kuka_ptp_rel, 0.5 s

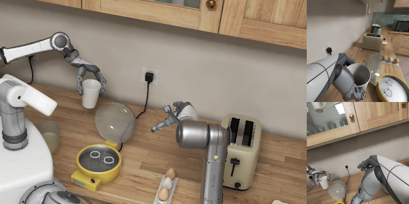R joints 57 37 2 111 -96 87 -123, 510 -62 1328, -19 78 -60, 93 34 16, 104, tips 9 -10 133, 25 112 135, 7 113 135, -11 113 131. L joints -10 89 20 102 -61 66 -171, 467 418 1149, -15 -52 -84, -99 14 9, 61, tips 12 -13 134, 25 -90 135, 6 -91 136, -11 -87 131. Torso joints 749. Camera -180 -1034 2172, 46 70 -55, 86 -50 8

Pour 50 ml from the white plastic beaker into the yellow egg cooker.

R: PTP_REL {A1 -0.99, A2 -0.17, A3 -0.02, A4 0.54, A5 -0.24, A6 -0.32, A7 -0.37}
L: PTP_REL {A1 7.63, A2 -7.42, A3 3.54, A4 12.78, A5 -3.74, A6 15.25, A7 1.54}
L: GRIP(46.4)
SET_torso({t1 6.9})
